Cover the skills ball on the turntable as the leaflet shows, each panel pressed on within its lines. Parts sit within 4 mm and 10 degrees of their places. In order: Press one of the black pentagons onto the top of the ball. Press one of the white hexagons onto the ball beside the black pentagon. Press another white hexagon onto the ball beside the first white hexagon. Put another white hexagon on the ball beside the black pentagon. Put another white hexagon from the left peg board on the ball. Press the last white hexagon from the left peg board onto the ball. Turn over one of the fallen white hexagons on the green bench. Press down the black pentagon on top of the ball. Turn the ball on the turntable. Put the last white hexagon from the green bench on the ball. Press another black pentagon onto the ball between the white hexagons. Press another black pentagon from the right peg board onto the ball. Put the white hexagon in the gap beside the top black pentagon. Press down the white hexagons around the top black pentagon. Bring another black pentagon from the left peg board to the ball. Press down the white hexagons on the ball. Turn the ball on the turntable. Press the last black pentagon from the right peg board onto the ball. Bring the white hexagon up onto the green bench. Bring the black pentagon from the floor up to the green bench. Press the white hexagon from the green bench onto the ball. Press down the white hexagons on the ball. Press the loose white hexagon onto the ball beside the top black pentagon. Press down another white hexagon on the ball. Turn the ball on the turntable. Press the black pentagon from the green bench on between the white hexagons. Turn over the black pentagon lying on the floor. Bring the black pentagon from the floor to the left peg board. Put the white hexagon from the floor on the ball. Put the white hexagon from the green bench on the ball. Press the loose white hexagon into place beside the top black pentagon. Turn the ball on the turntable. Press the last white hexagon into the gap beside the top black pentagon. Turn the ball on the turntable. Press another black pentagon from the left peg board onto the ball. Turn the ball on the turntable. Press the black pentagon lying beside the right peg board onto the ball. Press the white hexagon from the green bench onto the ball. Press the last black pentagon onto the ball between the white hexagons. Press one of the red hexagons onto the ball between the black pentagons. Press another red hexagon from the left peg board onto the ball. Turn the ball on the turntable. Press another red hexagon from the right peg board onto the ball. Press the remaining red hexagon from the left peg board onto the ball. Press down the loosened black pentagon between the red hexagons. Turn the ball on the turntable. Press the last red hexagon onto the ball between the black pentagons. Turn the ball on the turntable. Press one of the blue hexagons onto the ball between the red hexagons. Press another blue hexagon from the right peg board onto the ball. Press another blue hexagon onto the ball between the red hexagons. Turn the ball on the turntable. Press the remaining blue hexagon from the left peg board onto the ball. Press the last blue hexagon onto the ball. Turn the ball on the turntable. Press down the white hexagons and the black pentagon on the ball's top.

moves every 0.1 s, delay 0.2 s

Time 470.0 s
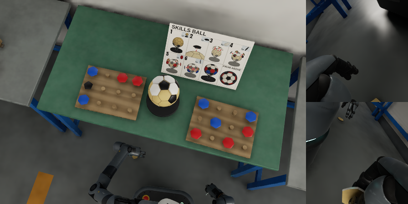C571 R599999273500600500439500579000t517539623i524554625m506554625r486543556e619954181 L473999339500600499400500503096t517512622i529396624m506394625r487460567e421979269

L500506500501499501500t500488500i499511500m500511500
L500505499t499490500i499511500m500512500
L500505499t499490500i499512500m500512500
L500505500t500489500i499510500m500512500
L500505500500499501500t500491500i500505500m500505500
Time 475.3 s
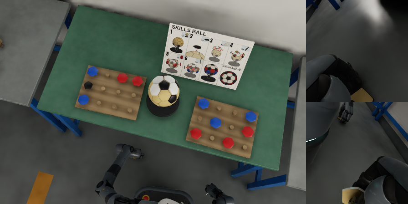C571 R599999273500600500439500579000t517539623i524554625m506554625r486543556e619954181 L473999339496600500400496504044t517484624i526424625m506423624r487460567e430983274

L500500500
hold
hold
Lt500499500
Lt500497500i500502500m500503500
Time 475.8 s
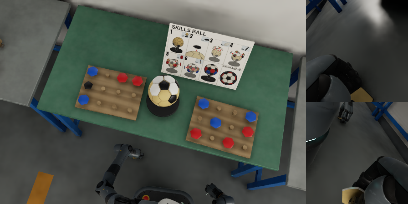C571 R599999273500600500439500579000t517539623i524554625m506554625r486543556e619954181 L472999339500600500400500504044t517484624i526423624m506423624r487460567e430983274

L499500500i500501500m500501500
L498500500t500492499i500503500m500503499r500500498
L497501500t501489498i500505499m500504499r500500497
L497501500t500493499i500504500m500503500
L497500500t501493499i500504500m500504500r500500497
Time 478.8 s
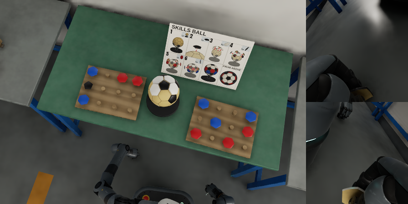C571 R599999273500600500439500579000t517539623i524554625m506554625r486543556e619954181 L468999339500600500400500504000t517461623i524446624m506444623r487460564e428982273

Lt501492497r500500497
hold
Lr500499497
L500499500
L500496500
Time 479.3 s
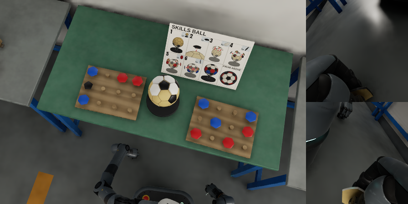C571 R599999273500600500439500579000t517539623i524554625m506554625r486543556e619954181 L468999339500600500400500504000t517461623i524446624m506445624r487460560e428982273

L500492499r500499499
L499486496
L497480493500499500500
L494475488500497500500t501491497m500502499r500499499
L492472483500496500500
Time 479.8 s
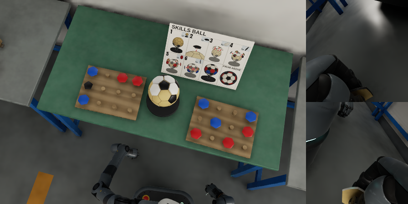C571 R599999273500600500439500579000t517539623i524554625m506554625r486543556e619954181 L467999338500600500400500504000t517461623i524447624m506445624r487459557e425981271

L491473479500496499500
L490474476500495499500
L489475474500494500500
L488474474500494500500
L488474474499494499500
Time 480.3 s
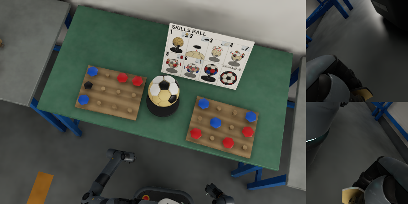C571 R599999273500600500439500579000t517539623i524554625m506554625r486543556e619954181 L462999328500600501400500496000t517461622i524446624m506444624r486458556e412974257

L488474473499495499500
L489476474500495500500
L490477476500495500500
L490479479499495500500
L491482482499496500500
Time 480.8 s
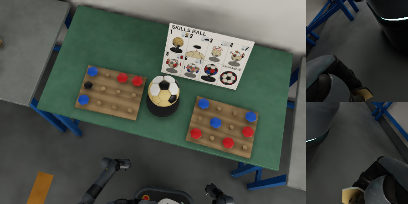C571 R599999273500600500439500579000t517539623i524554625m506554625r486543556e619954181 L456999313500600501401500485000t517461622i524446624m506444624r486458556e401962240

L493486486500497500500
L496490489500498500500
L498495494
hold
hold
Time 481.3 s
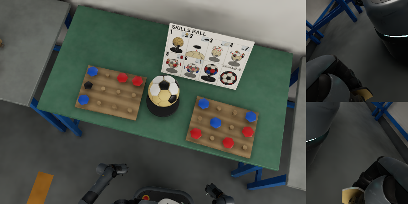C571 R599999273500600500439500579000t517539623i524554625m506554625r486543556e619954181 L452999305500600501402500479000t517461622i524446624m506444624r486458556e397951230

hold
R500498500 L500498500
R500495500e500495500 L500495500e499493501
R500492500e500492500 L500492500e499489502
R500490500e500489500 L499489500e500488501
R500486500e500486500 L500486500e500486500
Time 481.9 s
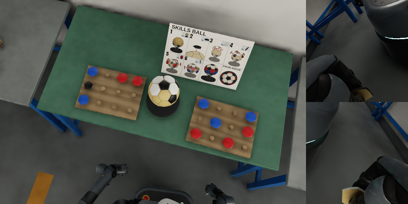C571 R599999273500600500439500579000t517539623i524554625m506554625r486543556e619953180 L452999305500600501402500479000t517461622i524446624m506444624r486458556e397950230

R500483500e500482500 L500483500e500483500
R500480500e500480500 L500480500e500480500
R500477500e500478500 L500477500e500478500
R500475500e500476499 L500475500e499476499
R500474500e501476499 L500474500e499476499
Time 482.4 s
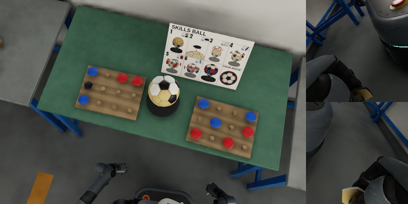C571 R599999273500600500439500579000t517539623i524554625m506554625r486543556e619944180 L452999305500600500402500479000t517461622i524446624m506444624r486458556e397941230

R500477500e501478499 L500477500e499478500
R500480500e500480500 L500480500e500480500
R500481500e500480500 L500481500e500480500
R500480500e500480500 L500480500e500480500
R500481500e500481500 L500481500e500481500
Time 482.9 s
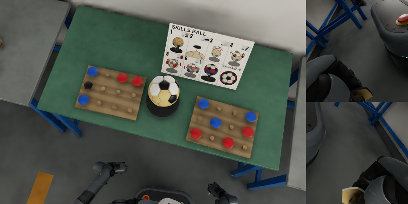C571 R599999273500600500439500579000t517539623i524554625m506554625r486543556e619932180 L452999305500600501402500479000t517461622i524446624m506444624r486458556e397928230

R500480500e500480500 L500481500e500481500
R500480500e500480500 L500481500e500480500
R500480500e500480500 L500479500e500479500
R500480500e500480500 L500480500e500480500
R500481500e500480500 L500481500e500481500
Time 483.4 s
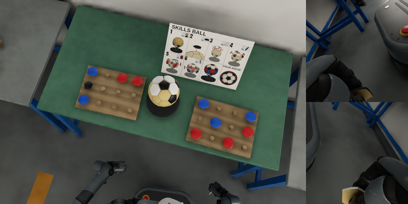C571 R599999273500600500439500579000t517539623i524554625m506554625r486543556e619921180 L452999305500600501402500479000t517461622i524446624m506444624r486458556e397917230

R500481500e500481500 L500481500t502491497i500506498m500502500e500481500
R500481500e500481500 L500481500e500481500
R500480500e500481500 L500481500e500481500
R500480500e500481500 L500481500e500481500
R500481500e500481500 L500480500e500480499
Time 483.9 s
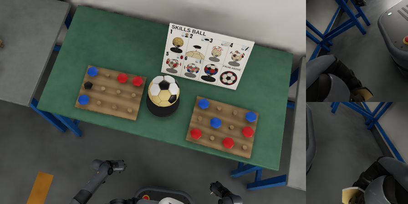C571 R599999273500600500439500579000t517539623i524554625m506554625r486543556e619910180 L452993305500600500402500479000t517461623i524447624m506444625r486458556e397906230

R500481500e500480500 L500480500e500480500
R500481500e500480500 L500481500e500480500
R500481500e500480500 L500481500e500480500
R500479500e500479500 L500479500e500479499
R500479500e500479500 L500479500e500479500
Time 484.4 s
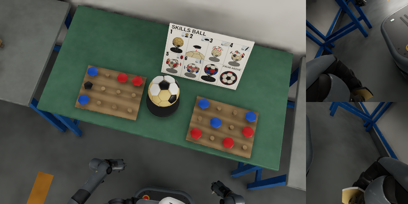C571 R599992273500600500439500579000t517539623i524554625m506554625r486543556e619899180 L452983305500600500402500479000t517461623i524447624m506444625r486458556e397896230

R500479500e500479500 L500479500e500479500
R500478500e500479500 L500478500e500479500
R500479500e500480500 L500479500e500480500
R500482500e500481500 L500482500e500481500
R500481500e500481500 L500481500e500480500
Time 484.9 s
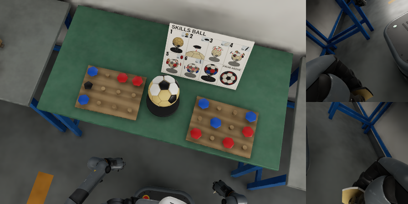C571 R599980273500600500439500579000t517539623i524554625m506554625r486543556e619887180 L452971305500600501402500479000t517461623i524447624m506444625r486458556e397884230

R500480500e500480500 L500480500e500480500
R500480500e500480500 L500480500e500480500
R500479500e500479500 L500479500e500480500
R500479500e500479500 L500479500e500479499
R500479500e500479500 L500479500e500479500
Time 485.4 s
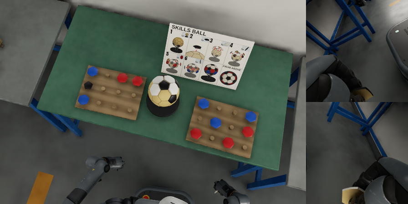C571 R599970273500600500439500579000t517539623i524554625m506554625r486543556e619877180 L452960305500600501402500479000t517461623i524447624m506444625r486458556e397873230

R500479500e500479500 L500479500e500479500
R500480500e500480500 L500480500e500479500
R500480500e500480500 L500480500e500480500
R500480500e500480500 L500480500e500480500
R500481500e500481500 L500482500e500481500
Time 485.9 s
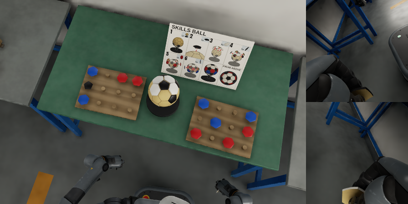C571 R599958273500600500439500579000t517539623i524554625m506554625r486543556e619865180 L452949305500600500402500479000t517461623i524447624m506444625r486458556e397862230

R500484500e499483501 L500485500e501483500
R500488500e499486501 L500487500e501485500
R500491500e500490501 L500490500e501489500
R500494500e500494500 L500494500e500494500
hold
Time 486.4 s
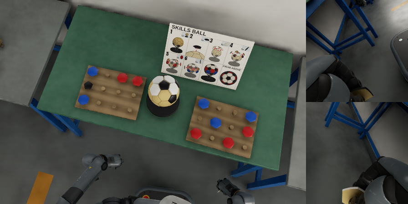C571 R599950273500600500439500579000t517539623i524554625m506554625r486543556e619855180 L452940305500600501402500479000t517461623i524447624m506444625r486458556e397852230

hold
L500499500
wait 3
R500497500 L500497500
R500493500e500493500 L500494500e500494500
R500489500e500488501 L500489500e500489500
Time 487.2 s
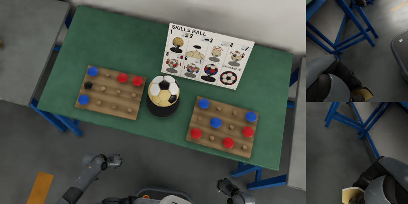C571 R599948273500600500439500579000t517539623i524554625m506554625r486543556e619854181 L452939305500600500402500479000t517461623i524447624m506444625r486458556e397850230

R500486500e500485501 L500485500e500484500
R500482500e500482500 L500481500e500481500
R500477500e500478499 L500477500e500478500
R500473500e501476499 L500474500e499476499
R500475500e501477499 L500475500e499477499
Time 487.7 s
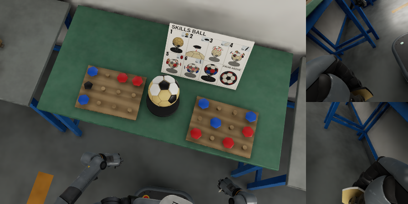C571 R599940273500600500439500579000t517539623i524554625m506554625r486543556e619847181 L452931305500600501402500479000t517461623i524447624m506444625r486458556e397844230

R500479500e500479500 L500479500e500479500
R500480500e500479500 L500480500e500479500
R500480500e500479500 L500480500e500479500
R500479500e500479500 L500479500e500479500
R500478500e500479500 L500479500e500479500
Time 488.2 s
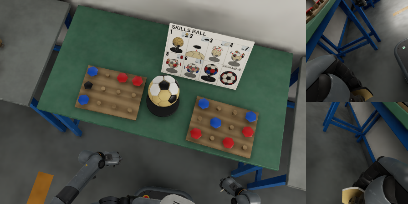C571 R599928273500600500439500579000t517539623i524554625m506554625r486543556e619835180 L452918305500600501402500479000t517461623i524447624m506444625r486458556e397831230

R500478500e500479499 L500478500e500479500
R500480500e500480500 L500479500e500480500
R500481500e500480500 L500481500e500480500
R500480500e500479500 L500480500e500480500
R500478500e500479500 L500478500e500479499
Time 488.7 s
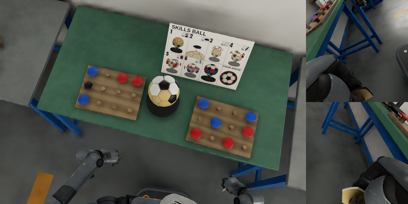C571 R599916273500600500439500579000t517539623i524554625m506554625r486543556e619823180 L452906305500600500402500479000t517461623i524447624m506444625r486458556e397820230

R500479500e500480500 L500480500e500479500
R500480500e500480500 L500480500e500479500
R500480500e500479500 L500479500e500479500
R500479500e500479500 L500479500e500479500
R500479500e500479500 L500479500e500479500
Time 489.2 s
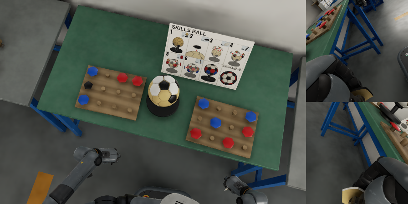C571 R599905273500600500439500579000t517539623i524554625m506554625r486543556e619812180 L452895305500600501402500479000t517461623i524447624m506444625r486458556e397808230

R500479500e500479500 L500479500e500479500
R500479500e500479500 L500480500e500479500
R500479500e500479500 L500480500e500479500
R500479500e500479500 L500478500e500479499
R500480500e500480500 L500479500e500480499
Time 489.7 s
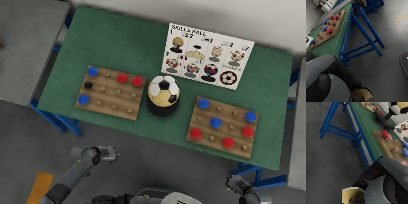C571 R599893273500600500439500579000t517539623i524554625m506554625r486543556e619800180 L452884305500600500402500479000t517461623i524447624m506444625r486458556e397797230

R500483500e500482501 L500483500e500482500
R500487500e499484502 L500488500e501484501
R500492500 L500492500e501489501
R500496500
hold
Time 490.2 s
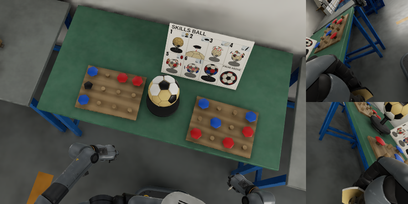C571 R599884273500600500439500579000t517539623i524554625m506554625r486543556e619790181 L452874305500600501402500479000t517461623i524447624m506444625r486458556e397786230

L500498500
hold
hold
R500497500
R500493500
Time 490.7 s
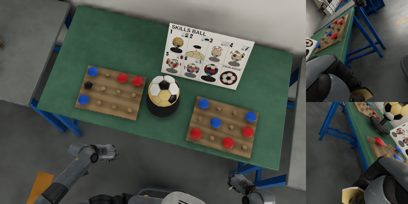C571 R599883273500600500439500579000t517539623i524554625m506554625r486543556e619789181 L452874305500600501402500479000t517461623i524447624m506444625r486458556e397785230

R497489502500499500500 L500498503500499500500
R494487505500498500500 L500496506
R490484510500496500500 L500492511500499500500
R486482513500495500500 L500489515500498500500i500505499
R482481516500494500500 L500487518500497500500
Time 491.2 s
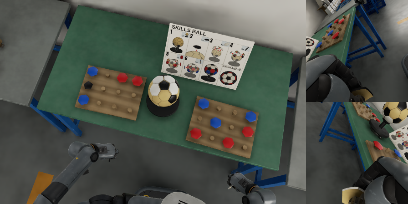C571 R597878275500600500437500578000t517539623i524554625m506554625r486543556e620787180 L452873307500600500402500478000t517461623i524447624m506444625r486458556e397785231

R480481518500493500500 L500486520500497500500
R478481520500493500500 L500485523500497500500
R476480521500492500500 L500483524500497500500
R474480523500491500500 L500482526500497500500
R473481524500491501500e507519529 L500481528500496500500
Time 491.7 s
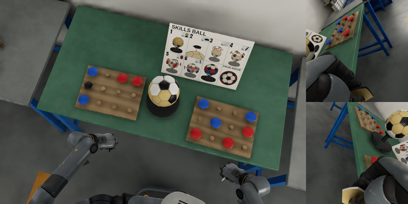C571 R586868284500600500428500570000t517539623i524554625m506554625r486543556e623790187 L452865318500600500404500473000t517461623i524447625m506444625r486458556e396786236

R471481526500490501500 L501480529500496499500
R470481526500490500500 L500479529500496500500
R470482527500490500500 L499479531500496500500
R469483527500490501500 L500479531500496500500
R469484528500489501500 L501478531501496500500
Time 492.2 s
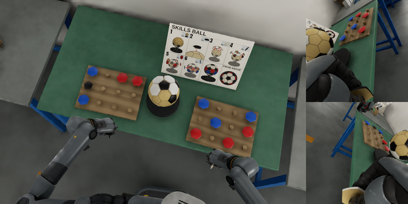C571 R571858298500600500416500555000t517539623i524554625m506554625r486543556e628800204 L452854333500600500406500466000t517461623i524447625m506444625r486458556e396787246

R469485528500489500500 L500478532501496500500
R469485527500490500500 L500478531500496500500
R469485527500490501500e487513548 L500478531500495500500
R469486527500490501500e484511547 L500479531500495500500
R470487526500490501500 L500480530501496500500
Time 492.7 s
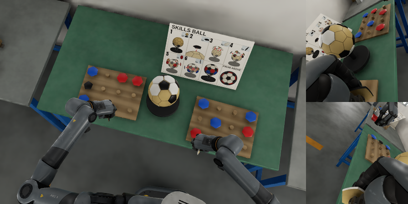C571 R554849313500600500407500537000t517539623i524554625m506554625r486543556e627809231 L452842351500600500409500459000t517461623i524447625m506444625r486458556e398788259

R471487525501490500500 L500480529501496500500
R472488524501490500500 L500480527500496500500
R474489523500491501500 L500481526500497500500
R476489522500492501500 L500483525500497500500
R477490520500493500500 L500483523501497500500
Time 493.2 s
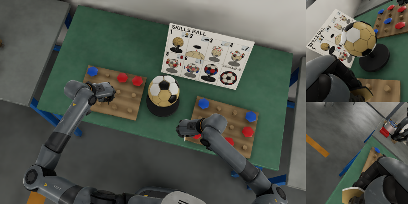C571 R538843327500600500402500518000t517539623i524554625m506554625r486543556e618812257 L452831367500600500412500453000t517461623i524447625m506444625r486458556e401787272

R479491518500493500500 L500485520501497500500
R482492516501494500500 L500487518501497500500
R485493514501495500500 L500488516500498500500i500506497m500503499
R487494511500495501500 L500490513500498500500
R489495509500496501500 L500492510
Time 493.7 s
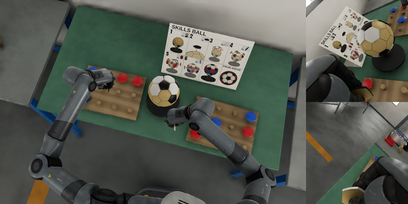C571 R526838338500600500400500505000t517539623i524554625m506554625r486543556e608809274 L453823379500600500415500448000t517461623i524447625m506444625r486458556e406786282

R493497506 L500495507
R496498503501499500500 L500496504500499500500
R498499501
L500499500
hold
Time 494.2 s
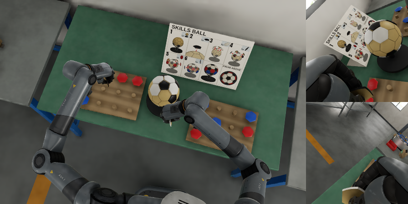C571 R522836341500600500400500499000t517539623i524554625m506554625r486543556e604807280 L453820383500600500416500446000t517461623i524447624m506444625r486458556e408785287

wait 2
R500503500e498504500 L500503500e499502500
R500509500e498511500 L500509500e499508500
R500516500e499517501 L500516500e500516500
R500522500e500520500 L500522500e500521500
R500526500e500521499 L500526500e501523499
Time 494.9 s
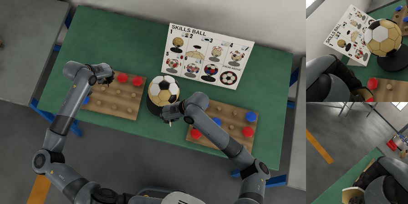C571 R522838341500600500400500500000t517539623i524554625m506554625r486543556e603809280 L452822383500600500416500446000t517461623i524447624m506444625r486458556e408786287

R501524500e499521499 L501524500e500521500
R501520500e499520500 L500520500e500520500
R500519500e500519501 L500518500e500519500
R500519500e500519501 L500519500e500520500
R500519500e500520501 L500520500e500520500
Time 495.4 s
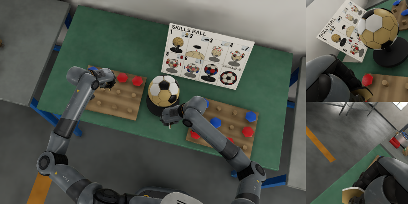C571 R522851342500600500400500500000t517539623i524554625m506554625r486543556e603820279 L453835383500600500416500446000t517461623i524447624m506444625r486458556e408798287

R500519500e500520501 L500519500e500520500
R500520499e499520501 L500519499e500520500
R500520499e499520500 L500519499e500520500
R500519500e499520500 L500520500e500519500
R500518500e500519501 L500519500e500519500
